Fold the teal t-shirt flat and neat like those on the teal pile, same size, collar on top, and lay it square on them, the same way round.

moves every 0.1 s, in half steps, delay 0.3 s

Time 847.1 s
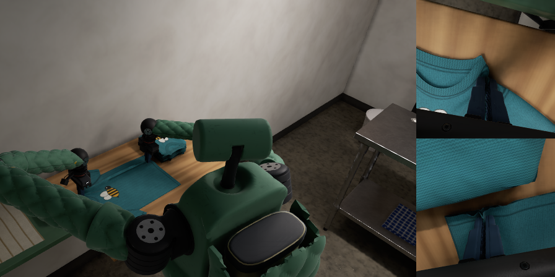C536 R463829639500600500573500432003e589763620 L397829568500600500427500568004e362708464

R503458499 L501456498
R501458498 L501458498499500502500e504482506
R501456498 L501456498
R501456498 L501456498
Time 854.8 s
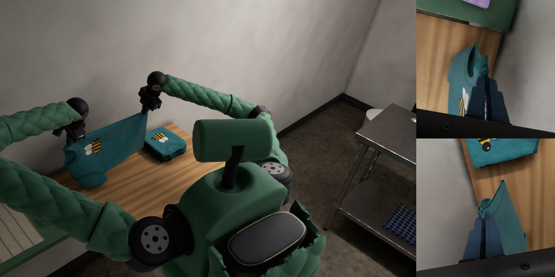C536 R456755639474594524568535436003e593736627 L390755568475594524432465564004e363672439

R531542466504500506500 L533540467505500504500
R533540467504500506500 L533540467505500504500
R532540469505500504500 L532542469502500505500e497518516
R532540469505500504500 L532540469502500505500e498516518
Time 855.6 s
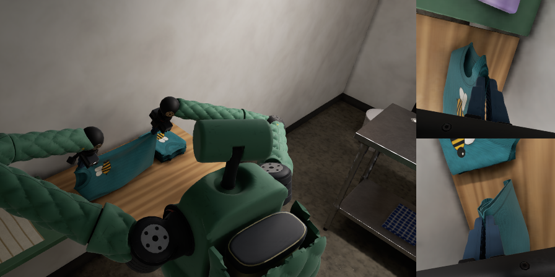C536 R470774626468590530565544438003e611745623 L404774555468590529434457562004e361677437

R531540471504500506500 L530540468504500506500
R532542469504500506500 L533542467505500504500
R533542467504500506500 L533544467505500504500
R531540466507500505500 L530542468506500506500e497532527
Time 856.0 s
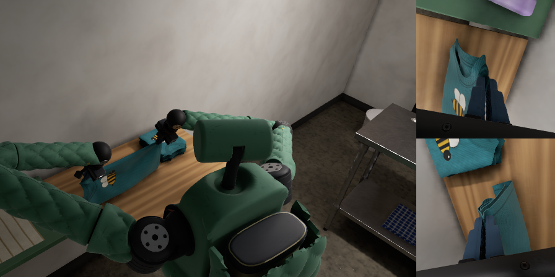C536 R476782620465588533564548440003e619749620 L410782550466588532436453560004e360681439

R531542466507500505500 L533542467506500506500e493552521
R530542468504500506500 L533540467504500506500e489574513
R530542468504500506500 L531542466504500506500
R532538469506500506500 L530542468506500506500
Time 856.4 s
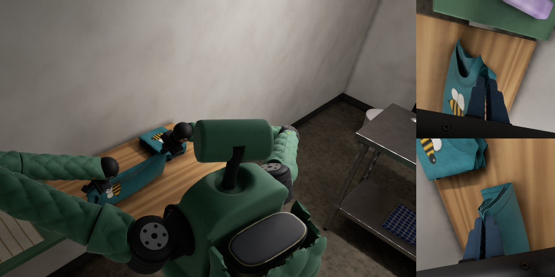C536 R484792613461585536562553442003e628752617 L417792543462585536438447558004e359688442

R533542467506500506500 L533542467507500505500
R533542467506500506500 L533540467507500505500
R531540466506500506500 L531540466506500506500e505540534
R531540466506500506500 L533542467504500506500
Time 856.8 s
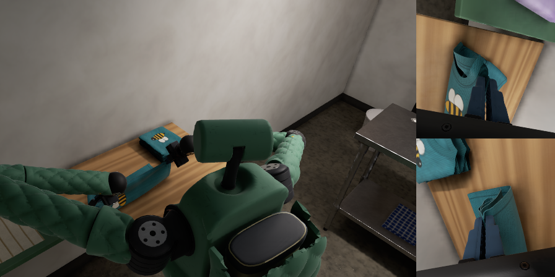C536 R489801608458582539560557444003e636756613 L423800537459582539440443557004e357700445

R533540467507500505500 L533540467504500506500
R533540467507500505500e525510483 L533540467506500506500
R531538466506500506500 L531540466506500506500
R530536468506500506500 L528538468506500506500
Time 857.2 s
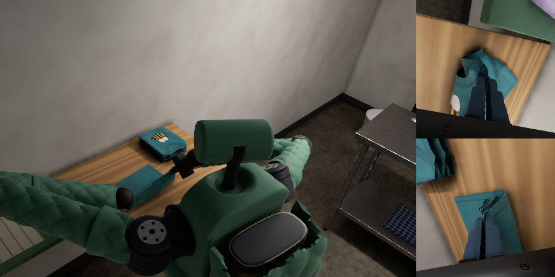C536 R497811601454578542557562446003e643759608 L431810530455579542443438554004e358709451

R530538468504500506500 L530538468506500506500
R527534471504500506500 L529532472504500506500e513544534
R524530474504500506500 L526532473505500504500e515532537
R520522479505500504500 L521526478505500504500e524496564
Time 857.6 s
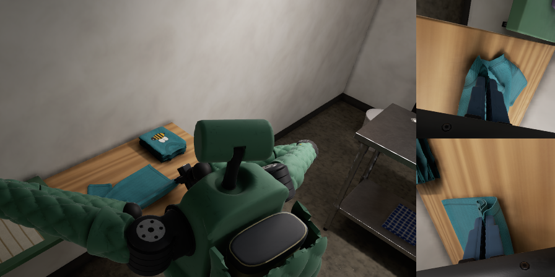C536 R504819595451574546554567449003e650761604 L438819524452575546446434551004e359721458

R517518483503500503500 L515520482e533466581
R511512487503500503500 L510510489501500503500e528460571
R507506492 L505504491e521474543
Le510488520
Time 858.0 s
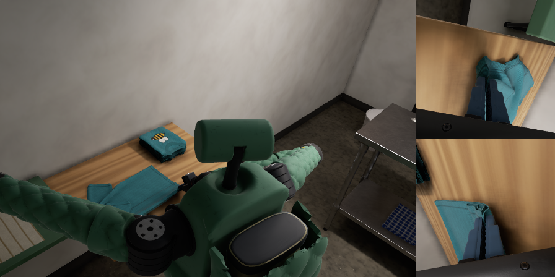C536 R509825590449571548552570451003e655763600 L443825519449571548448430549004e363727467

R499496496
L499500496
hold
R501498498
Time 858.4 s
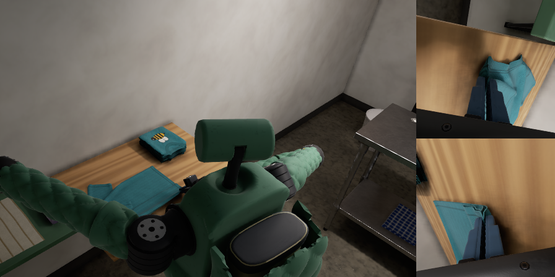C536 R510827589448570548551571452003e656763599 L444827518449571548448430549004e367721477

hold
hold
hold
hold
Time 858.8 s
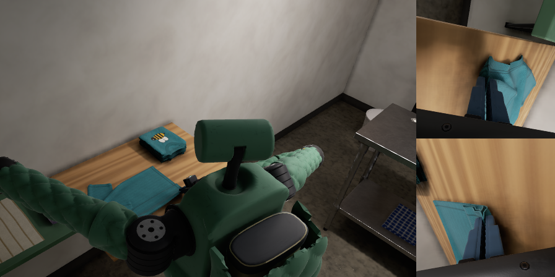C536 R510827589448570548551571452003e656764599 L444827518449571548448430549004e367721478

R499496496501500498511 L497498497502500501509e506490508
R500494494501500498525 L497498497502498501524e508488513
R500492494498500495500 L499496497499500497500
R500492494496500494528 L502496494494500494527
R502492494491500490500 L502492494491500490500e486486474
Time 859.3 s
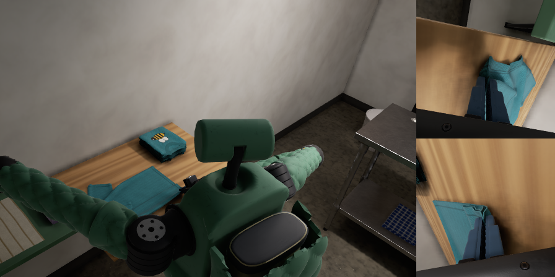C536 R510827589448571548552571452005e656764599 L444827518449571549448429548005e367721478

R505498491486500487516 L506498489486500487516e479498457
R505494491484500484500e487498512 L505494491484500484500e471502437
R508498488481500481514e477492517 L509498486482500479514e471514426
R505494491480500478500e471490524 L505494491482500479500e470512422
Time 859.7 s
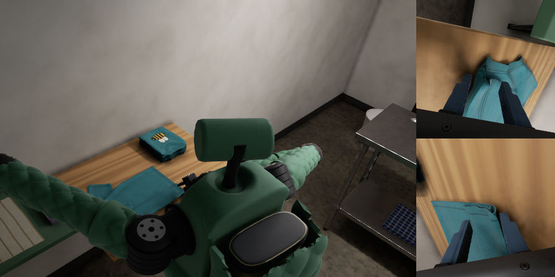C536 R509825589452575546554567449049e654763600 L443825518451574546446433551047e366718477

R505494493480500478503e468488525 L505494493480500478500e474516423
R501486498480500478500e467490522 L501488498480500478500e477512426
R498484499480500478500e467494522 L499486497478500478500e480508431
R496476499478500478500e460492524 L496478499478502478500e485486446
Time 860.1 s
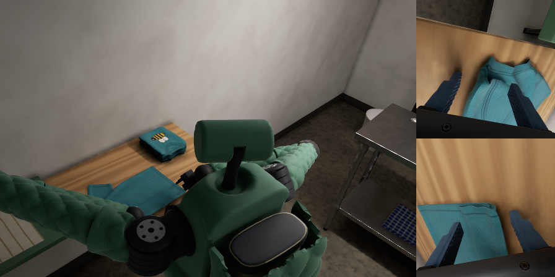C536 R511825587463586535563551441070e651761603 L444825517462585536438448558068e361719463

R495466502478500478496 L495466502479502476497
R489452507478500478500 L490452509481500476500
R483444513480500478490 L485446514480498478500
R472434526481500481500 L472436524481500481495
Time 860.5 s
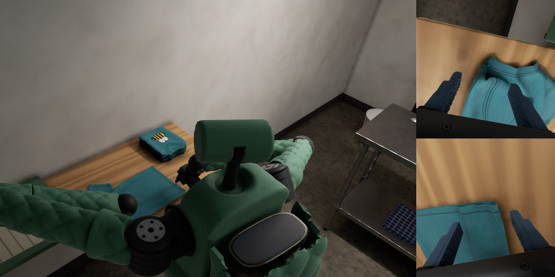C536 R510821588477595522569531435070e645759608 L444821517477595521431468565068e357720449

R460434535483500481495 L462434535483500483490e499444478
R448434545486500485500 L450434546486500485500e502452482
R442438552489500488495 L444438552489500488495e501462485
R440442555492500493500 L438444555493500491500e504472495
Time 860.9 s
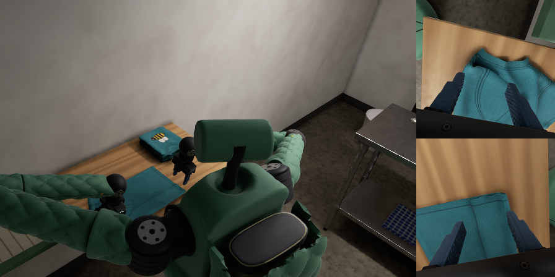C536 R506809592492599508573512432055e635755613 L439809521491599508428488568055e356709442

R441450554496500494495 L441450554495500496495
R447462549 L447462547
R456472542e449492514 L456472542500500500500
R469482529e461492510 L467482529
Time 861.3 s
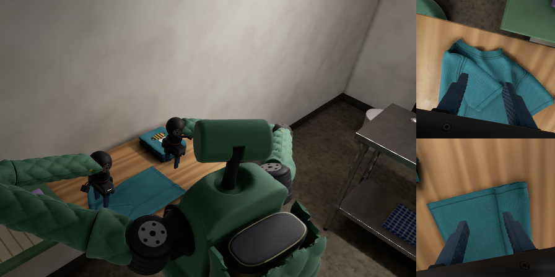C536 R494798603500600500573500432045e620752619 L427798533500600501427499568045e356700438

R481488519 L479486518
R491492507 L491494507
hold
hold
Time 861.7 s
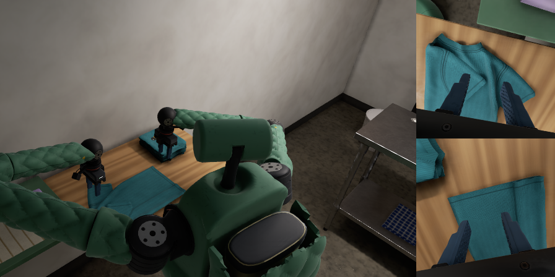C536 R485793611501600500573499432045e610750622 L419792541500600500427500568045e356697438

R501498498
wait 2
R497502501 L499502510
R492510506499500502497 L496508524500500500497
R487518512 L492518540
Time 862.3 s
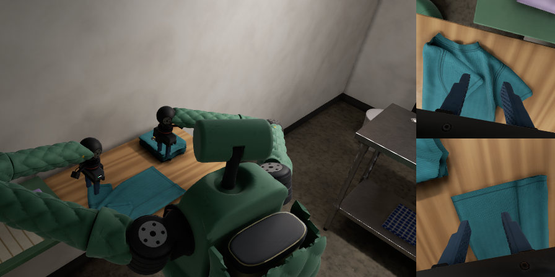C536 R484792612501600500573500432045e609750622 L418792541500600500427500568045e356697438

R484524516 L490524554
R481526519 L489528562e513514566
R479528518502500501495 L490528566502500501495
R481528519 L488526564
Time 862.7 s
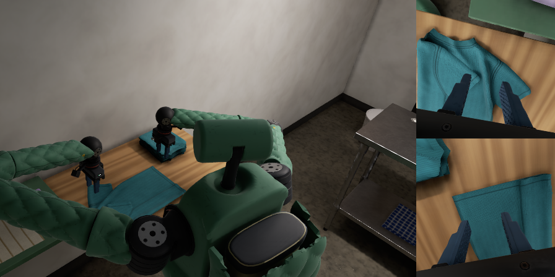C536 R482795613500600500573500432042e608751622 L417794546500600500427500568042e357699442

R481526517 L488526564
R481528517500500500500 L488528564500498500500
R479528518500500500496 L488528564500498500496
R479528518 L487528561
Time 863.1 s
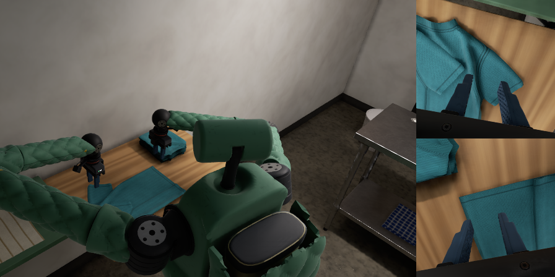C536 R478801618500600500573500432037e604754622 L414801560500600500427500568037e359701454

R480524516 L488526559e522522563
R485518512 L492520548e519520553
R491512507 L493512532
R496504501 L497506514
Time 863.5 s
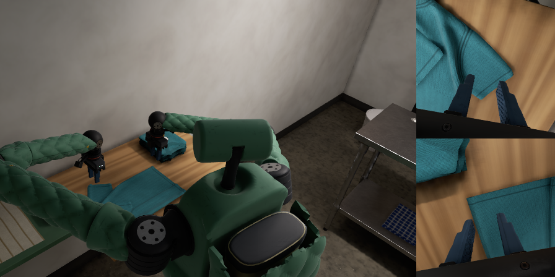C536 R474808622500600500573500432033e600756622 L411807574500600499426501568033e362706466

hold
R499496497
L499496496
hold
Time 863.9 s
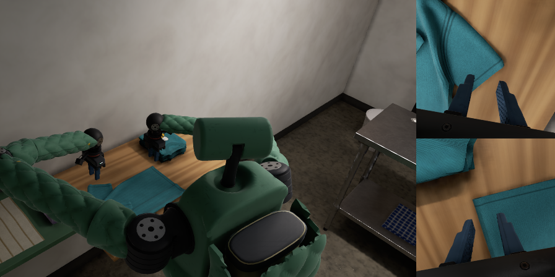C536 R471811624500600500573500432033e598757622 L410811581500600500426500568033e365708472

hold
R499496497
L499498497
R499496497
L499496496
L499496496
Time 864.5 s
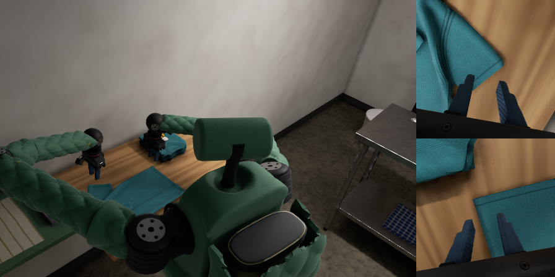C536 R471811624500600500573500432033e598757622 L410811582500600500426500568033e365708472

hold
R501500498 L501502498
R501508498 L501508498
R501518498 L501518496
R501526496 L501526496
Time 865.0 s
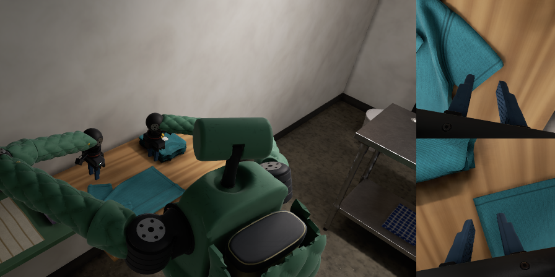C536 R471811624500600500573500432033e598757622 L409811581500600500426500568033e365708472

R501532496 L502532494
R501534498500498500500 L504534495
R501532498 L504534495
R501532498 L501534496
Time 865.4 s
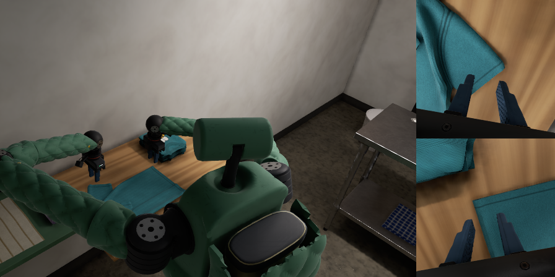C536 R471814624500600500573500432033e598759621 L409814581500600500426500568033e365710473

R501534496 L501536496
R501532498 L501534496
R501528498 L502530494e508520520
R501522498e487512500 L501522496e509516518
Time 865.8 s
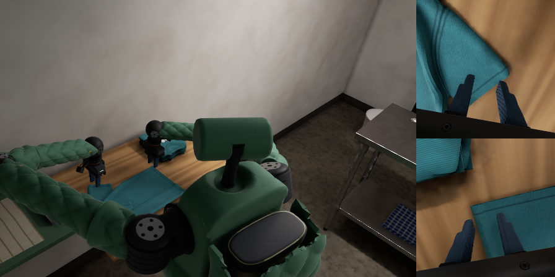C536 R471823624500600500574500433033e598762620 L410823581500600500426500568033e365715474

R501512496 L501510498e507516515
R501500498 Le505514510
R499500496500500500497
R499498497500500500496 L501498496500500500497
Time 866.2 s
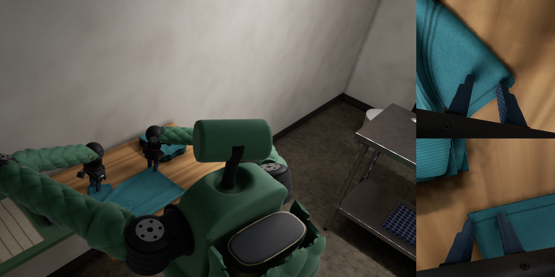C536 R471830624500600500574500433033e598765619 L410829581500600500426500568033e366717475

hold
R501496498500500500503
hold
hold
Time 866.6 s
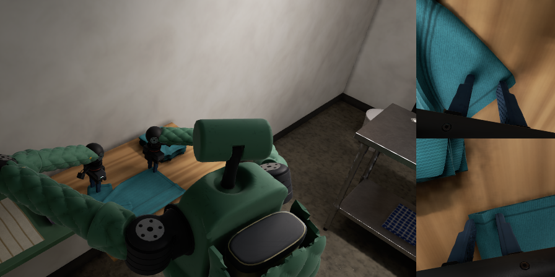C536 R471830624500600500574500433029e598765619 L410830580500600500426500568033e366718476

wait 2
R501500498 L499500497
R501502498 L499502497
R499504497 L501504498
R499504497
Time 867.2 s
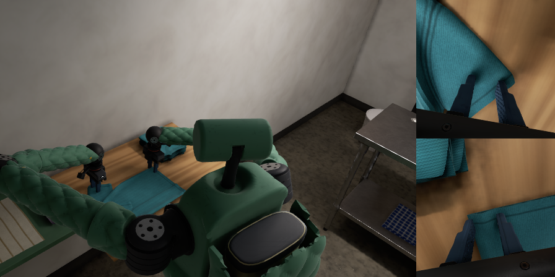C536 R471830624500600500574500433032e598765619 L410830580500600500426500568030e366718476

hold
R501504498500500500494 L499504497500500500496
R501504496
R504504495502500501490 L499504497500500500490
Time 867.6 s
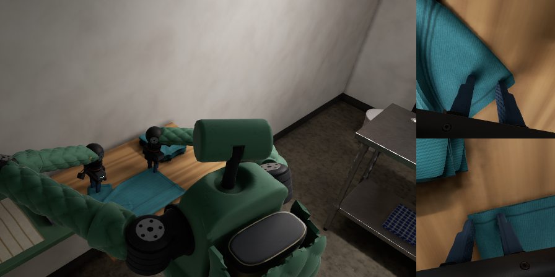C536 R471830624500600500574500433032e598765619 L410830581500600500426500568030e366718476

R505502493
R505502493500500500493 L501502496500500500495
R505504493
R505504493500500500495 L501502496500500500495
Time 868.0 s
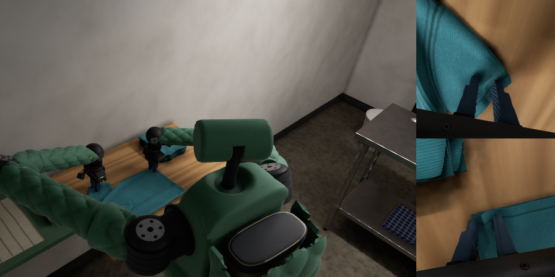C536 R472830624500600500574501433022e598765619 L410830581500600500426500568020e366718476

R507502492
R507502492500500500497 L499502496500500500496
R507504492
R505504493500500500495 L501504498500500500495
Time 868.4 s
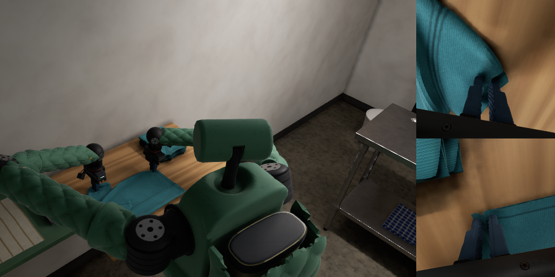C536 R472830623500600500574500433011e599765619 L410830581500600500426500568011e366718476

R505502493
R505504493 L501502496
R505504493
hold
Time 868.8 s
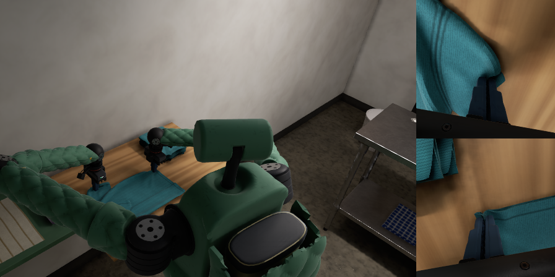C536 R473830622499600501574501433002e600765619 L410830581500600500426500568002e366718476

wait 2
R502500494498500499500 L501496498
R504496495 L501488498
R504492495 L501476496502500501500
R502486494502500501500 L502462494
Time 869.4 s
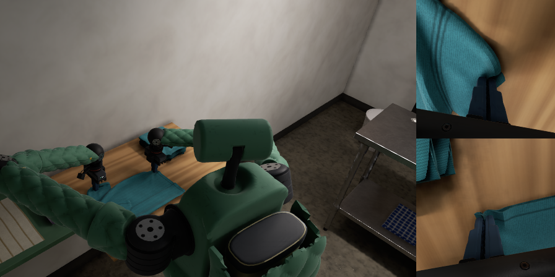C536 R474830622499600501574501433002e601765619 L410830581500600500426500568002e366718476

R502482494504500501500 L505452493503500503500
R504480495503500503500 L508448490
R505480493503500503500 L513446488503500503500
R505480491503500503500 L514448484503500503500
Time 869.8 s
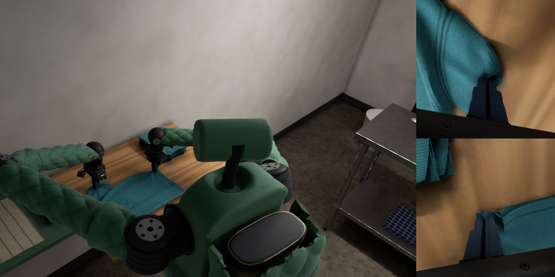C536 R474829622499600500574500433002e601764619 L411826580499600501426499568002e365716474

R507480492503500503500 L517448481503500503500e501474498
R509480493503500503500 L521452478503500503500
R510482491503500503500 L526456475503500503500
R509486486503500503500 L530462470503500503500
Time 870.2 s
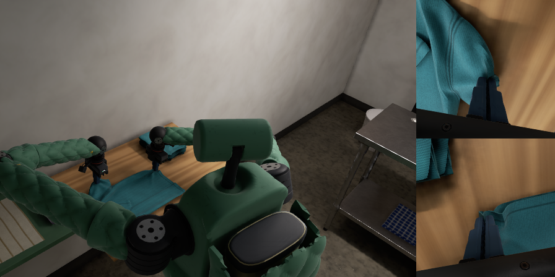C536 R475826621497600502574504433002e603763619 L413816578497600503426496568002e364710471

R509486486504500506500 L533464467504500506500
R511486487508500507500 L533470465506500506500
R513490488509500510500 L536476464507500509500
R513492486511500512500 L537480462509500510500e504484501
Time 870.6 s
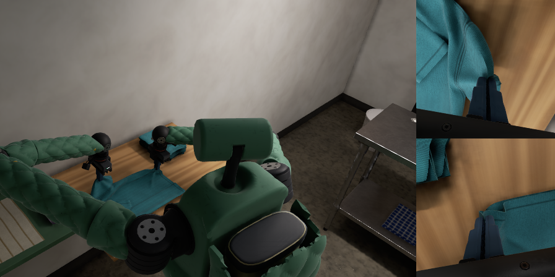C536 R477823619495600504574507433002e606762619 L418807574494600505427492568002e363704468

R513494488511500512500 L539484463511500512500
R513494488511500510500 L538488465511500512500
R509494486511500510500 L537494462511500512500
R511498487511500510500 L534498463511500510500
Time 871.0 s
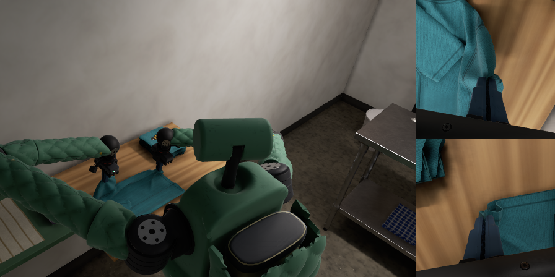C536 R480821617488599510573516433002e613762618 L425802567488599511427484567002e363699466

R510498489509500512500 L531502466509500510500
R508498488507500509500 L527504471507500509500e508504520
R505498491506500506500 L519504481504500506500
R503500492505500504500 L513502488503500503500
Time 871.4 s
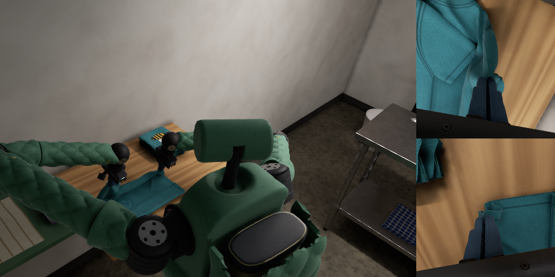C536 R482821615481597518571526435002e618762617 L433801560480596518429473565002e364698466

L505502491
L502498494502500501500
L499498496
R501496498
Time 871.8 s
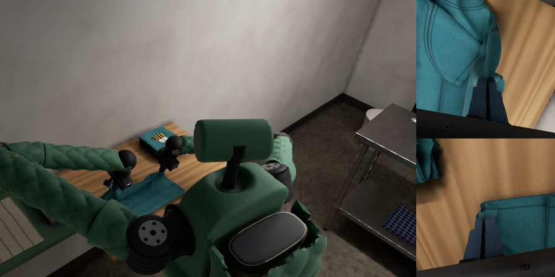C536 R484821613476595522570533436002e622762616 L438802556476594522431467564002e364698468

hold
hold
hold
hold
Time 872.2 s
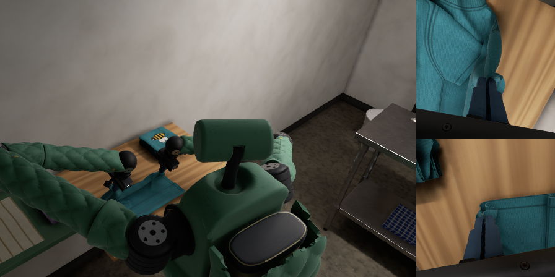C536 R483821613476594522570533436002e622762615 L438802555475594523431467564002e364698468

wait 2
R501494496503500503500 L504496495502500501500
R501492496505502504500 L508498490503498503500
R505494493506502506500 L517504483506498506500
R505498491508500507500 L522510478508500507500
R507502492509500510500 L524516474509500510500
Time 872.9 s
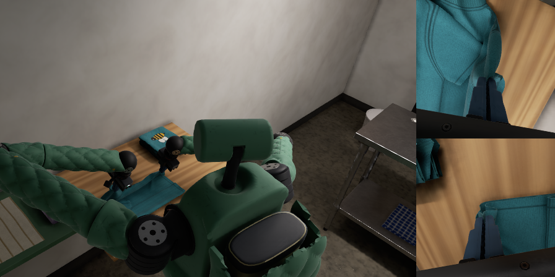C536 R484821613475594522570534436002e623762615 L438802555475594523431466564002e364698468

R507504492509500510500 L524520473509500510500
R508504490509500510500 L524522474509500510500e509520529
R508504490509500510500 L523524476509500510500
R507504492509500510500 L521526478509500510500
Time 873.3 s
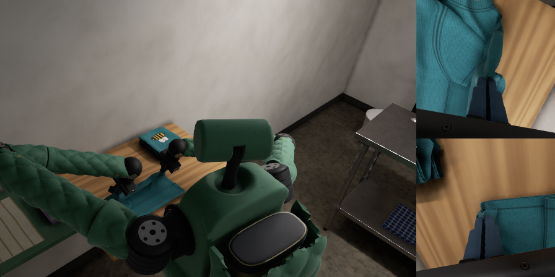C536 R485821612471592527568539438002e626763614 L442804552471592526432461562002e365701471

R507506492509500510500 L521530478509500510500
R505506491509500510500 L517530481509500510500
R505506493509500510500 L517534483509500512500
R503508492509500510500 L513534486509500512500
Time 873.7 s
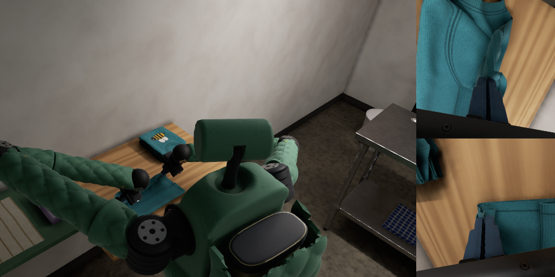C536 R487822611464587533564549441002e630764612 L447810547464587533435451559002e367705477

R502508494511500510500 L513536486509500510500e515540531
R502508494509500510500 L508534488510500508500e514534526
R502506494507498509500e506506496 L505532491509500510500
R501504496506500506500 L502524494506500506500
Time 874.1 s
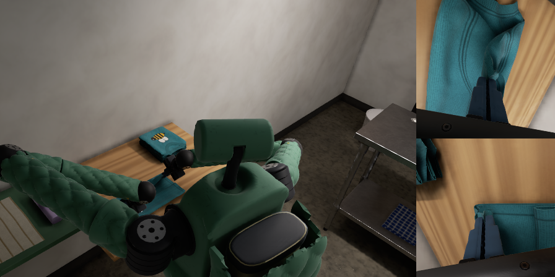C536 R488824610458582538560557444002e634766610 L451817544458582538440443556002e370714483

R501500498505500504500 L501514496503500503500
hold
hold
hold
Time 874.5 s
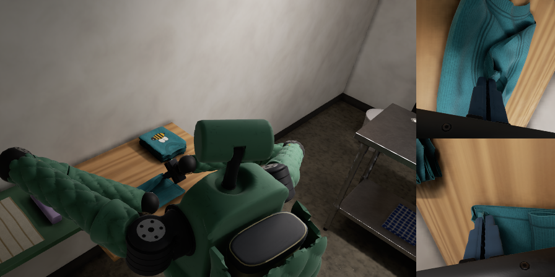C536 R488826609453577543557563447002e636767608 L452824543453577543443437552002e373720488

L501498498
hold
hold
L499498497502500501500
hold
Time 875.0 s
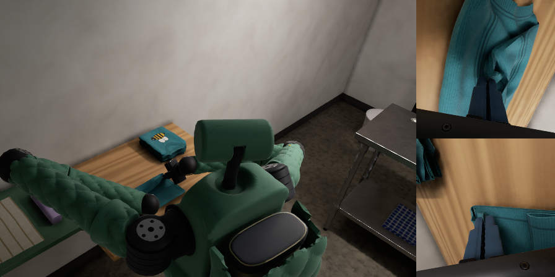C536 R488826609453577543557564448002e637767608 L452825542453577543443436552002e373721489

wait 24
R501496498502500501510 L501496498500500500510
R499496497502500501512 L499496497499500502512
L501496496
R501496496 L501496496502500501509
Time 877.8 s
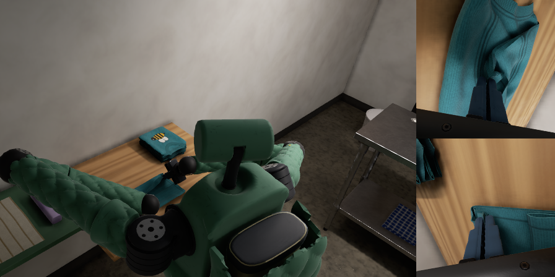C536 R488826609453577543557564448002e637767608 L452825542453577544443436551002e373721489

R505494493 L505496493
R508494490 L508496490
R512494485498500499500 L513494486499500497500
R517492483497500497500 L517492483497500497500
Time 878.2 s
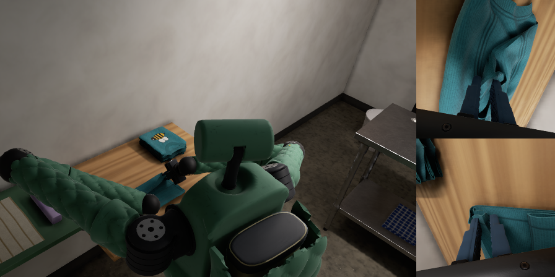C536 R488826609453576544556565448014e637768608 L452825542452576543444435552015e373721489

R518488479494500494500 L518490479494500494500
R518486479491500490500 L520488479491500490500
R518480479486500485500 L518480479486500485500
R517474483483500481500 L517474481483500481500
